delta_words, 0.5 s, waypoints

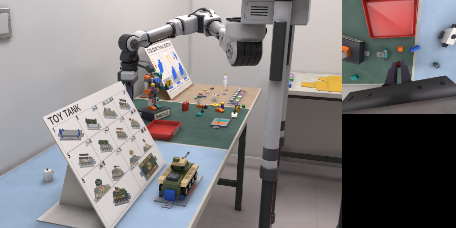R -158 392 1514, -1 100 1, -10 1 -100, 11. Base. Camera 520, 0 28 96, 100 -1 0

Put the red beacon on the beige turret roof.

R right 103 down 2 near 187 ccw 18 close 3 B500500500
